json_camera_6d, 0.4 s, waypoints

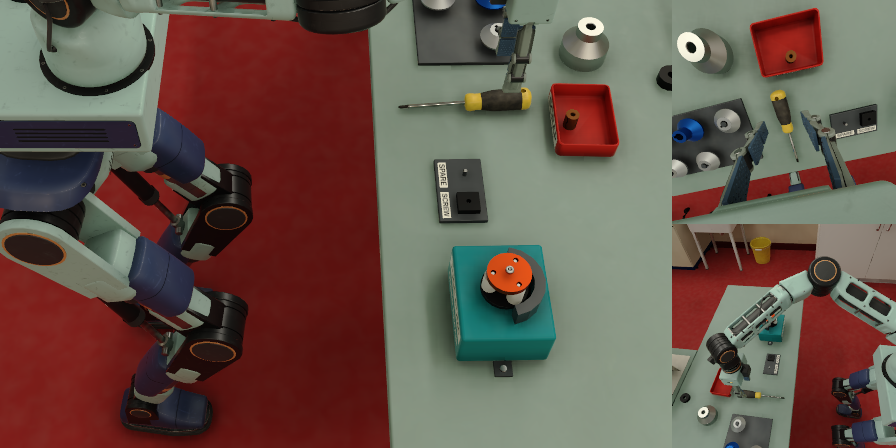R 254 -236 1375, -2 54 84, 4 84 -54, 60. Base. Camera 1891, 1 -54 -84
{"arm": {"position": [0.254, -0.236, 1.375], "rotation": [0.999, -0.024, 0.035, 0.039, 0.839, -0.543], "gripper": 0.060}, "base": [0.000, 0.000, 0.000]}

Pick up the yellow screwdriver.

{"arm": {"position": [0.254, -0.235, 1.377], "rotation": [0.999, -0.019, 0.034, 0.035, 0.840, -0.541], "gripper": 0.060}, "base": [0.000, 0.000, 0.000]}
